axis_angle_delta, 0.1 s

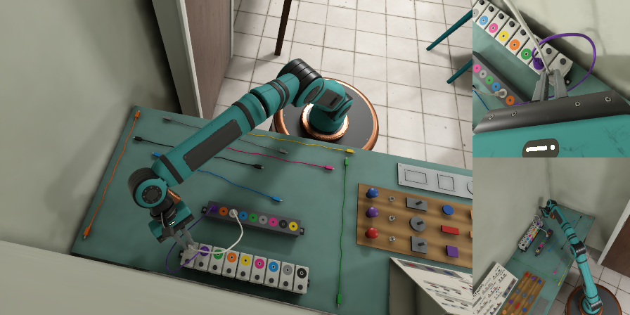R 1017 -90 138, 18 59 -79, 96 -29 0, 12. Camera 1043 87 1002, -35 -23 -91, -59 81 2

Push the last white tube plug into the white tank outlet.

position: 0.1 0.0 -0.7; gripper: 0.0
